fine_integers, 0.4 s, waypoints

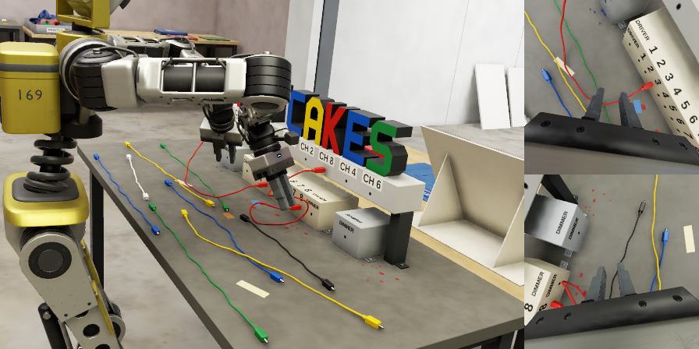R 455 -211 108, 30 -40 -87, -80 -60 0, 21. L 425 121 116, 29 42 -86, 82 -57 0, 28. Base. Camera -96 -1274 557, 39 87 -31, 92 -39 8
45499,-21126,10790,25276,-12684,6757,2083,42486,12139,11562,-24945,-13080,-6786,2782,0,0,0

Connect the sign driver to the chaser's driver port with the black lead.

45881,-30382,8806,22539,-16194,6021,2083,41602,3159,8917,-22363,-16364,-6105,2782,-1,5,3
